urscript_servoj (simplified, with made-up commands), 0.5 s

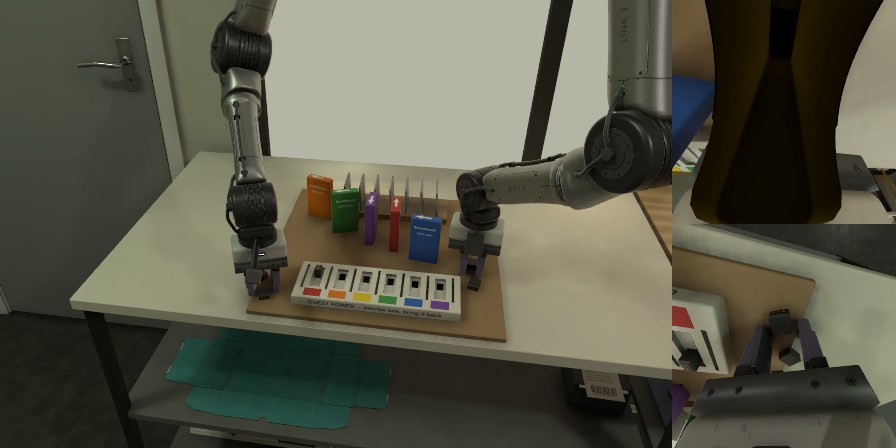R joints 6 27 -56 77 23 -60 -1, 287 -193 24, 0 0 -100, 74 -68 0, 36. L joints 20 21 -125 89 6 -61 -43, 16 110 25, 0 0 -100, -30 95 0, 19. Torso joints 650. Base. Camera 887 405 692, -69 -49 -54, -57 82 -1
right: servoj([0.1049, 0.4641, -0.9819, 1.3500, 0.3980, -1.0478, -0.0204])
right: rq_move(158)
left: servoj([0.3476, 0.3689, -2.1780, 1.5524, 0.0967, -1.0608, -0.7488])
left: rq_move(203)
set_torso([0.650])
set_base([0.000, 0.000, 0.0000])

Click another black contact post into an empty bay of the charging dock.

right: servoj([0.1064, 0.4600, -0.9825, 1.3396, 0.3980, -1.0411, -0.0234])
right: rq_move(255)
left: servoj([0.3477, 0.3679, -2.1777, 1.5515, 0.0977, -1.0607, -0.7493])
left: rq_move(255)
set_base([0.000, 0.000, 0.0002])
